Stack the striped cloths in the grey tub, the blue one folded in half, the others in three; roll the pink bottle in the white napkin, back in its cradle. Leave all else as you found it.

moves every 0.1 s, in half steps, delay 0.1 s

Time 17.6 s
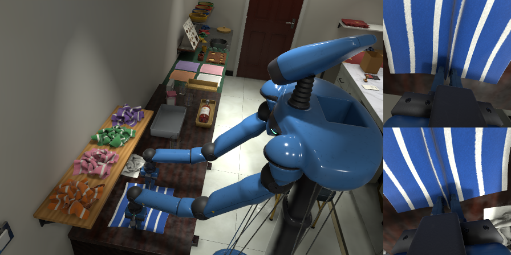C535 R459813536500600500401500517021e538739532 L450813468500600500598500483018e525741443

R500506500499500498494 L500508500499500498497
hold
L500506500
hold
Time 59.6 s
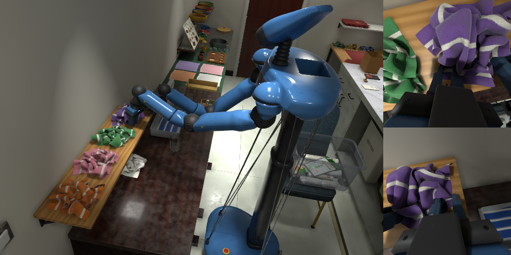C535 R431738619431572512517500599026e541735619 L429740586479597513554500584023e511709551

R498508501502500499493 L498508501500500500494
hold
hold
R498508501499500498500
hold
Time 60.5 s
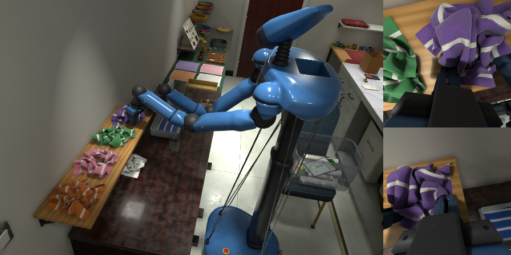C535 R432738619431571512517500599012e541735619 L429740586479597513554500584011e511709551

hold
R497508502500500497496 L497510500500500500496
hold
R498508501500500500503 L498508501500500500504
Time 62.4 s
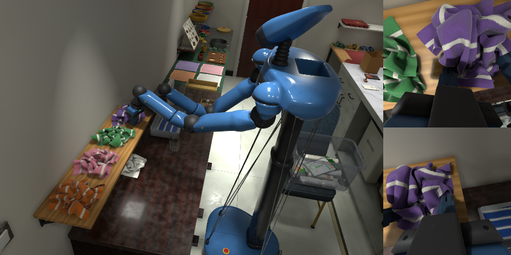C535 R432738619432572512517499599002e541735620 L429739586477596513553501585002e512711550

R515468506 L510468497506490508500
R515466506 L510464497506490511500
R515468506 L509466498505488509500
R513468507 L507468497505488509500
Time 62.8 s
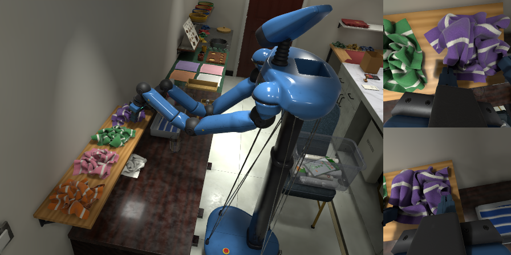C535 R435731621432572513518499598002e540734620 L431732585470594515546500589002e514714550

R513470507 L507468497505488509500
R515470509 L509470495505488509500
R517470509 L511470494504488512500
R521470507 L515468493504488512500
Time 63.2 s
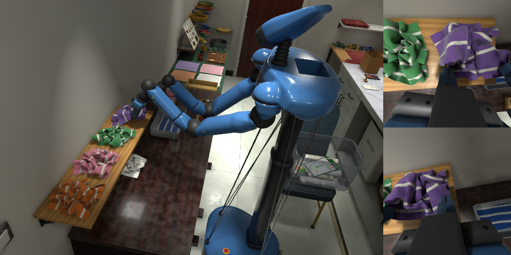C535 R438725622432572513518499598002e539733620 L432725584462591516538500593002e516717550

R523468507 L517466492503488510500
R525468508 L517466492503486510500
R526470510 L518468491503486510500
R526470510 L521470491503486510500
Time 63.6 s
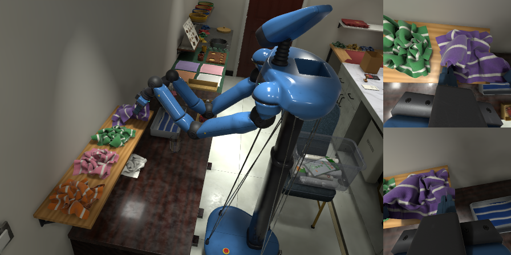C535 R442718624432572513518499598002e539732621 L436718582452587514528500596002e518720551

R526472510 L522472490503486513500
R527474512 L522474490503490513500
R529478510 L522480490503492510500
R526484507 L522484490502494512500
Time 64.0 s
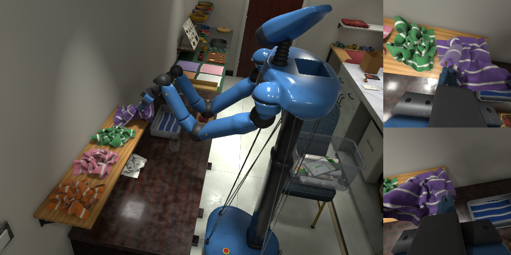C535 R449711627432572513518499598002e538732623 L441711580442581511519500598002e522725552

R525490506 L522488490502498512500
R527494504498500501500 L522492490502498512500
R528494503501500504500 L525494490502498512500
R531494503502500506500 L528494490502500512500
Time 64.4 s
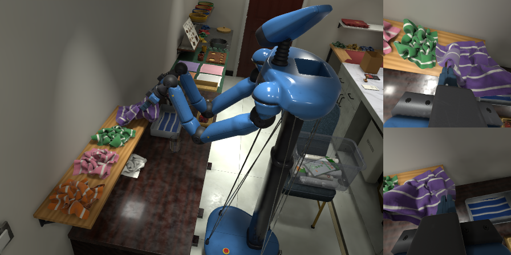C535 R455709628431571512518500598002e540734623 L446709578435575511517500599002e526731551

R532494502501500507500 L528496488502500512500
R533496499501500507500 L528496488503500513500
R530496499502500509500 L528496490503500513500
R527496499502500509500 L527496489502500512500
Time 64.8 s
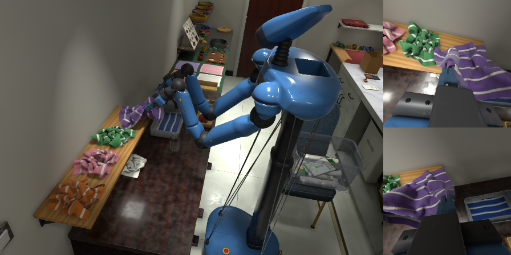C535 R461708629428568513518500598002e543737623 L452708576429570512517500599002e530735550

R524496498502500506500 L524496491502500509500
R523498500502500506500 L522498493502500509500
R518498501 L518498493501500507500
R513498500501500504500 L512498496501498504500
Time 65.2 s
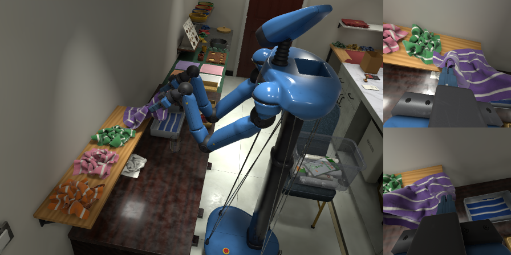C535 R467707629424563514518500598002e548742623 L458707574423563514517500598002e536741548

L506498498
R503500500 L502500499
hold
hold
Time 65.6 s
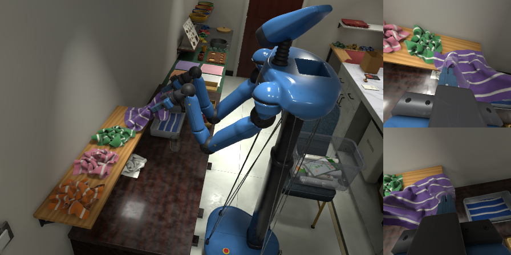C535 R468707629423562514518500598002e549743623 L459707573423562513517500599002e537742548

hold
hold
hold
hold
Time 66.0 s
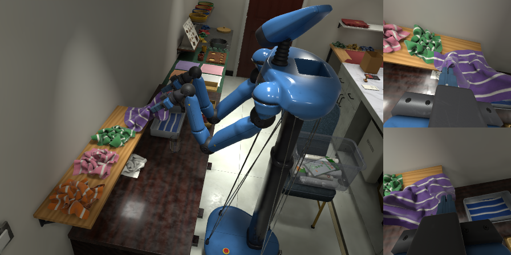C535 R468707629423562514518500598002e549743623 L459707573423562513517500599002e537742548

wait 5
R505496503500500503500 L506496498501500504500
R511492504501500507500 L510492497501500507500
R515490506502500509500 L513490494502500509500
R518488506503500510500 L516490495502500512500
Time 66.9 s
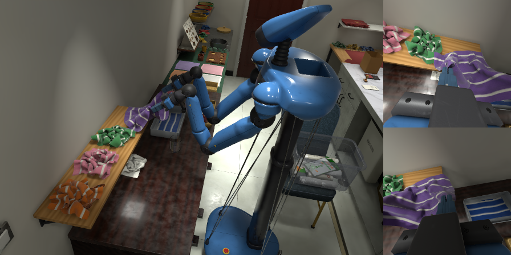C535 R469707629421560514518500598002e550743623 L459706573421560514517500599002e538743548

R519488508502500512500 L516488495502500512500
R519486508503500513500 L516486495502500512500
R519486508503500513500 L518486493503500513500
R522486508503500513500 L518486493502500516500
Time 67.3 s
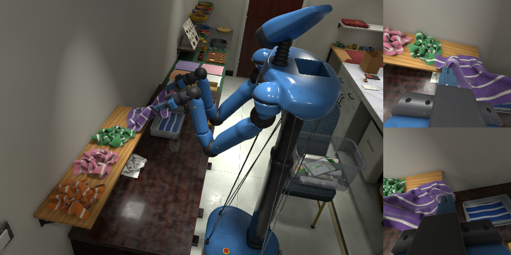C535 R473704631416553515518500598002e554746624 L463704572416553514517500599002e541745547

R522484508501500514500 L518486493501500514500
R522486508501500514500 L519486492503500513500
R522486508504500515500 L519486492503500513500
R522486508504500515500 L518486493503500513500
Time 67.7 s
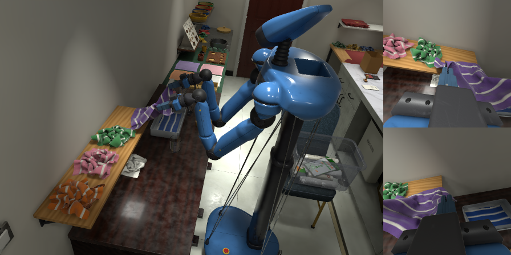C535 R478700633411542516517500598002e560751625 L467700570411542516517500598002e548750545

R520486509503500513500 L518484493503500513500
R517486509502500512500 L516488495503500513500
R516490508502500512500 L515490496502500512500
R515490506500500510500 L512490496500500510500
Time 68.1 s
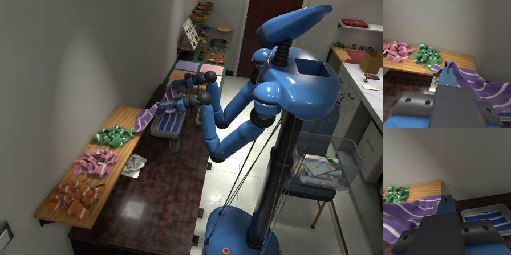C535 R482698635407534516517500598002e564753626 L471698569407534517518500598002e551752543

R511492504501500507500 L509490495501498507500
R505494503502500506500 L507494497502498506500
hold
L502498499
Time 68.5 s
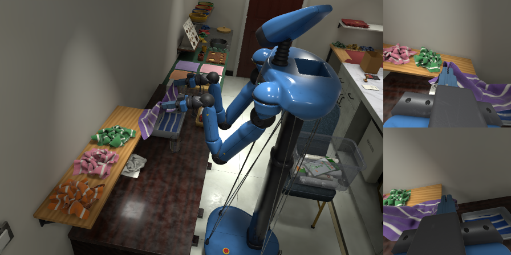C535 R485696636405528517517500598002e568755626 L473696568405528516517500599002e554754542

hold
L500500500
hold
hold
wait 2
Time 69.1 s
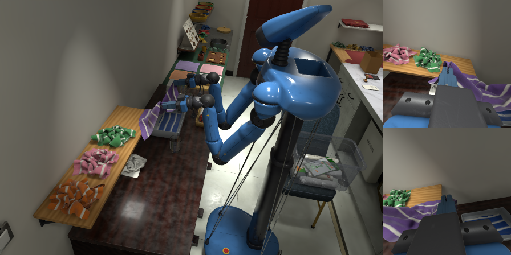C535 R484696636405527517517500598002e568755626 L473696568405527517517500599002e555754542

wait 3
B500501500
B499505500
B496513500
B493523500
B490531500
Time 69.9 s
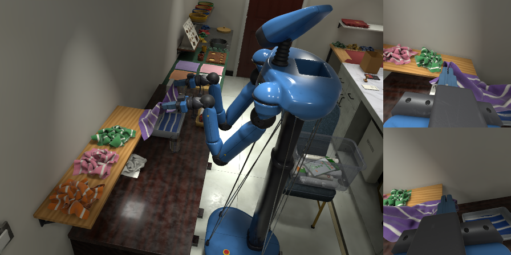C535 R485697634405528516517501598002e568755624 L473696566405528516517501599002e555754540

B488538500
B487543499
B486546499
B486546499
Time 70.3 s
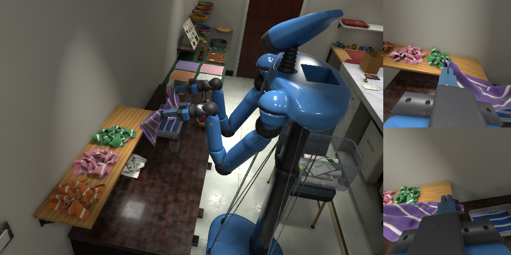C535 R488696614405527517518500598002e571755607 L476696546405527517517500598002e557754523

B487543500
B488539500
B490533500
B493525499
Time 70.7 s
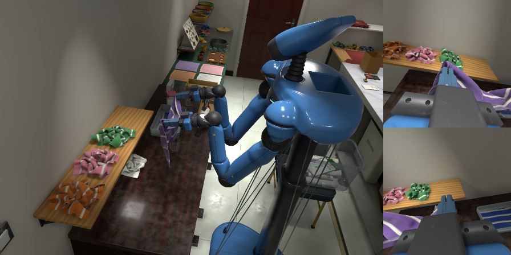C535 R490696594405527517518500598002e573755587 L479696526405527517517500598002e560754503

B495516499
B498507500
hold
hold
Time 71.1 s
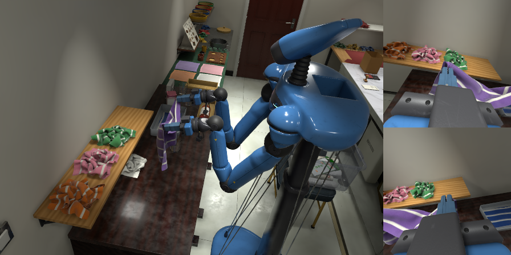C535 R491696588405527517518500598002e574755579 L479696520405527517518500598002e561754495

hold
hold
hold
B500500500
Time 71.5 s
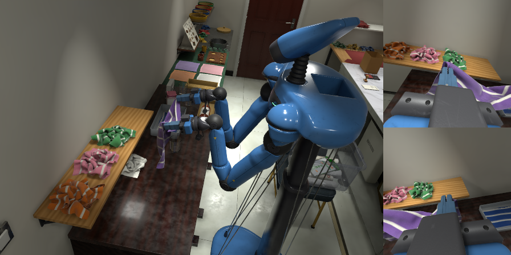C535 R491696589405527517518500598002e574755579 L479696521405527517517500598002e560754495

hold
R497504505499500498500 L497502502499500498500
R491510507498500494500 L490508503498500494500
R484514505498500491500 L483514501498500491500
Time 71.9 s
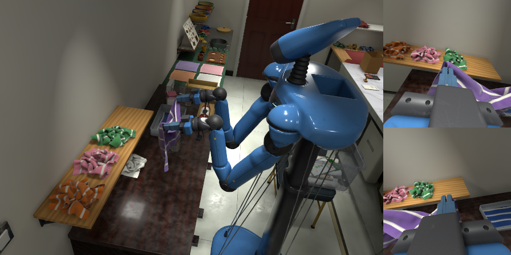C535 R490697590406529517518500598002e573755579 L478697521406529517518500598002e559754495

R480518503498500488500 L478520497498498488500
R477520503499500486500 L475522494499498486500
R474522503498500484500 L473522496498500484500
R474524506496500483500 L470526498496500483500
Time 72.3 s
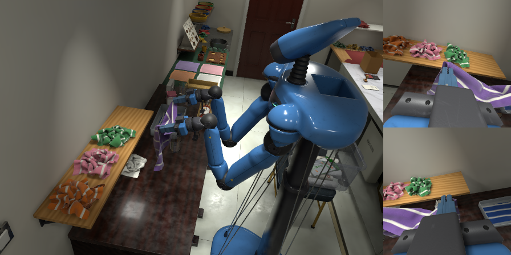C535 R485702590409539516518500598002e569752580 L473702521409539516517500599002e555751495

R473528508496500483500 L470528501496500483500
R471528508496500483500 L469528499498500481500
R471526508498498481500 L468528498498500481500
R469526507498498481500 L469526497496500483500
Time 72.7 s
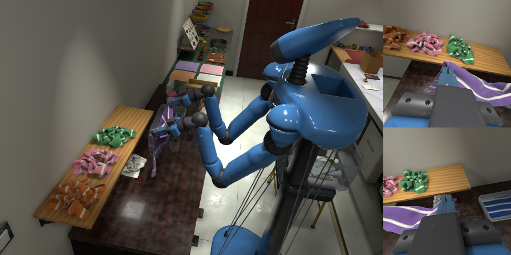C535 R479707592415550515518500598002e565750581 L466707521415550515517500598002e551749495

R471526505496500483500 L469526497496500483500
R474526506496500483500 L470526498496500483500
R475524507498500484500 L473524498496498483500
R477522506498500484500 L476522499498498484500
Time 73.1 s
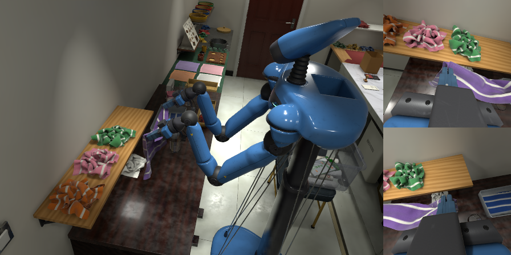C535 R472713593423562514517500599002e559746583 L459713520423562514517500598002e545745495

R479518506497500487500 L478520497497500487500
R484516505497500490500 L480516498500500490500
R487512503498500491500 L486512498499500493500
R491508502 L492508499498500494500
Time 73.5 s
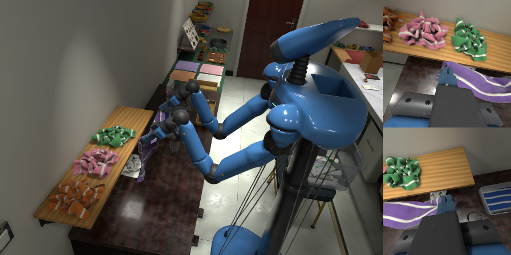C535 R467718595430570512517500599002e555742584 L454718520429570513517500599002e540742495

R497502500500500497500
R500500500
hold
hold
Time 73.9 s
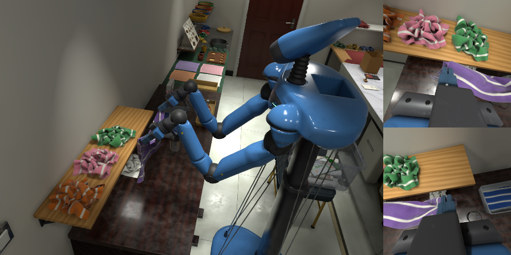C535 R467718595431571512517500599002e554742584 L454718520430571512517500599002e539741495

hold
L500500500
R501498502
L501500502
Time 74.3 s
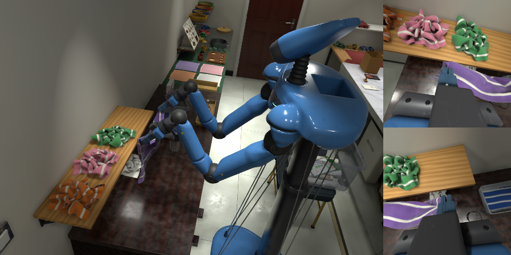C535 R467718595430571512517500599002e554742584 L454718520430571512517500599002e539741495

hold
hold
hold
hold
hold
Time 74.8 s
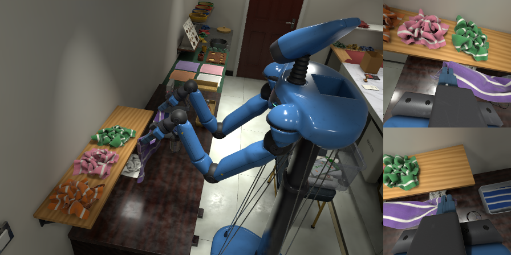C535 R467718595430571512517500599002e554742584 L454719520430571512517500599002e539741495

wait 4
R496504501 L495504497500500497500
R490508500500500497500 L489508493
R487512500499500496500 L485510491499500496500
R484512500499500496500 L483512491499500496500
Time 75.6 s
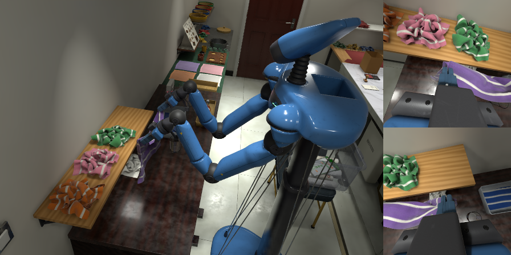C535 R465719595431572512517500599002e553741584 L452720519431572512517500598002e538740494

R483514501498500494500 L480514491499500496500
R482514499498500494500 L477514490498498494500
R480516501498500494500 L476514489499498493500
R480516501499500493500 L477516487501500494500
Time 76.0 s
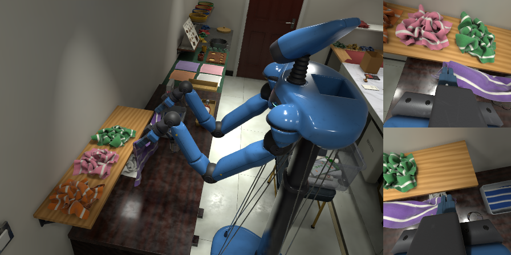C535 R461723595435575511517500599002e551739584 L447723517435575511517500599002e535738493

R483518501501500494500 L480518488498500494500
R484520500499500496500 L481520489498500494500
R484520500498500494500 L484520490499500493500
R487520500499500493500 L488520492501500494500
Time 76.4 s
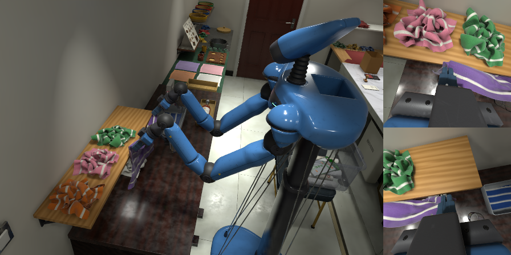C535 R458727595438578511517500598002e550738584 L443727515438578511517500599002e534737492

R493522501501500494500 L492520493499500496500
R496524501499500496500 L495524494498500494500
R500528500498500494500 L501528494498500494500
R504530499 L505530496499500496500
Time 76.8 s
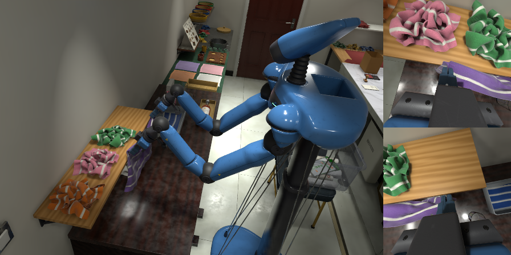C535 R455732595442580510517500598002e550737584 L441732513442581510517500598002e533737491

R509534498499500496500 L509534498499498496500
R512538498499500496500 L512538498499498496500
R513540497499500496500 L513540500499500496500
R516538498499500496500 L514536499
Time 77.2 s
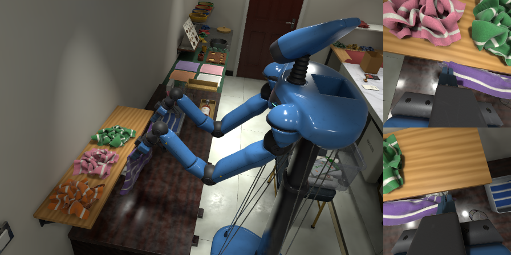C535 R457741595445583510517500598002e553741584 L443741512445583509517500599002e537741490

R517534496 L517534496500500497500
R520528497500500497500 L520530497500500497500
R525526496 L525526496
R529524495500500497500 L529526495499500498500
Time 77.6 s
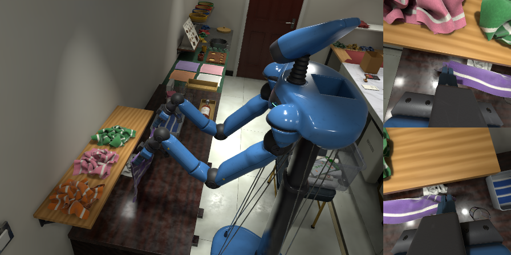C535 R460748594447584509517500598002e557744584 L446748512447584510517500598002e540744489

R533526494 L533524494
R536524494 L536524494500500497500
R538524493499500498500 L538524493
R538524493 L538524493500498497500
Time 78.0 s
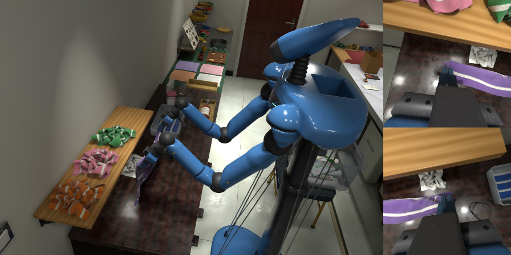C535 R467753593448585509517500598002e564749583 L453753511448585509518500598002e547749487

R538526493500500497500 L538526493
R536528494 L537528491499500498500
R538532493500500497500 L538532493499500498500
R538534493 L539534494500500497500
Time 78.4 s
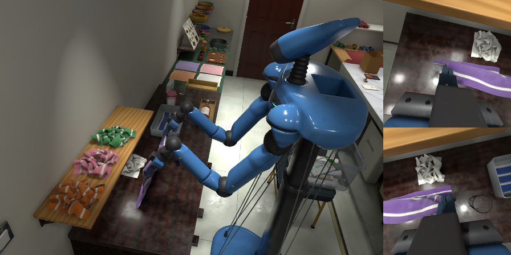C535 R477760592449586509517500598002e574755582 L462760509449586509517500599002e557755484

R541536493498500497500 L541536493499500496500
R542538492499500496500 L542538492
R542540492 L542540492500500497500
R542540492500500497500 L542540492499500496500
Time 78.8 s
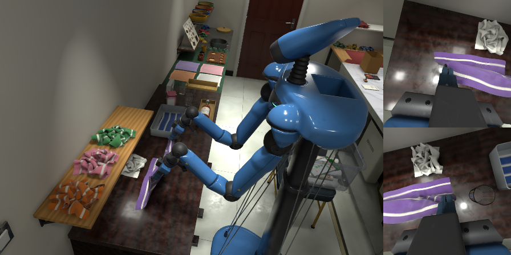C535 R484767590451587509518500598002e581758581 L470767508451587509517500599002e564758483

R539536492499500496500 L539536492
R535532493 L533532494500500497500
R527526496 L526526494
R520520497499500498500 L522520495499498498500
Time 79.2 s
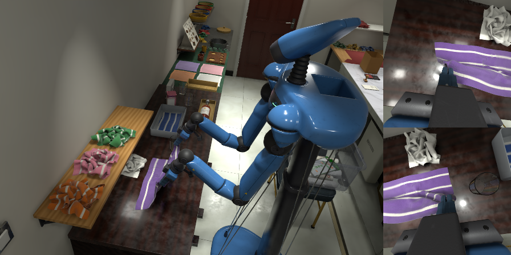C535 R494776588453588509518500598002e593762580 L479776506453588509518499598002e575761479

R512512498 L512512498
hold
L500500500
hold
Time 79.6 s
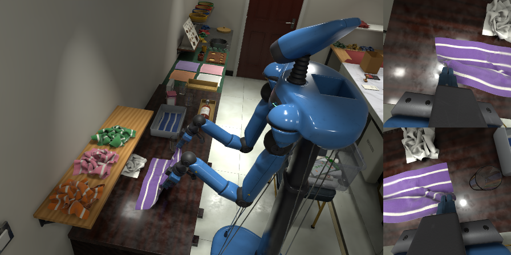C535 R496778588453588508518500598002e595762580 L481778506454588508517500599002e577762479

hold
hold
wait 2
R507508497 L509508495
R516518495500498497500 L521518491500500497500
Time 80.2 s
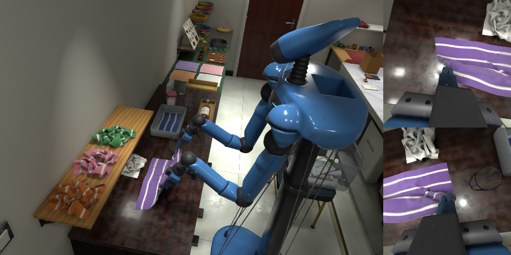C535 R496779588453588508518500598002e595762580 L482779506454588508517500599002e577762479

R522524493 L530524489
R525526493500500497500 L533526487500500497500
R528528493499500496500 L536530484499500496500
R529532492499500496500 L537532486499500496500
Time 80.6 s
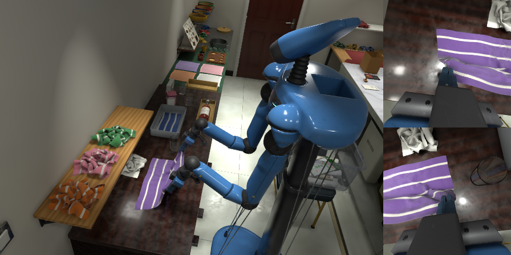C535 R502785586456589508517500599002e601763580 L489785502456590508517500599002e585763476

R529534492499500496500 L538532487499500496500
R529532492499500496500 L540532486499500496500
R529532492499500496500 L539532484499500496500
R529530492499500496500 L537530486499500496500
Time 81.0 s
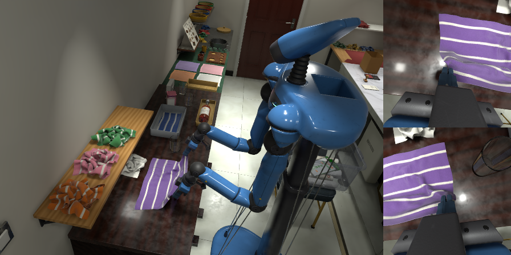C535 R507792585459591507517500599002e607764580 L497792500459591508517500598002e592764474

R531528493499500496500 L537528488499500496500
R532526495499500496500 L538526490499500496500
R532524495499500496500 L541526490499500496500
R532524495501500494500 L542526489499500496500
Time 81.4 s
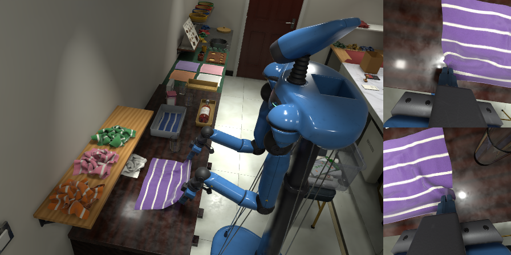C535 R515799583462592506517500599002e615764579 L506799497462592507518500598002e603763471

R530524496501500494500 L540524489499500496500
R530524496499500496500 L535522490498500494500
R526522497499500496500 L528522493
R520522499499500496500 L522522495499500496500
